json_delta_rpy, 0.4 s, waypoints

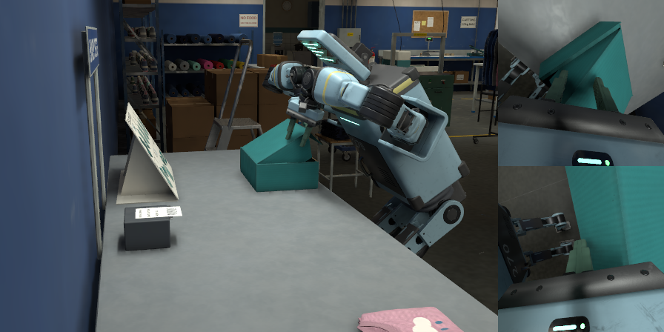R 324 -50 169, -3 37 -93, 100 -2 -4, 0. L 432 145 173, 24 -21 -95, 68 -66 32, 46. Base. Camera 965 1810 515, -21 -95 -24, -98 22 0

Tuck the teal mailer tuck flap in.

{"right": {"position": {"x": 14.4, "y": -0.3, "z": -14.9}}, "left": {"position": {"x": 0.2, "y": 0.0, "z": 0.0}}, "base": {"forward": 0.1, "left": 0.0, "turn_left": 0.0}}
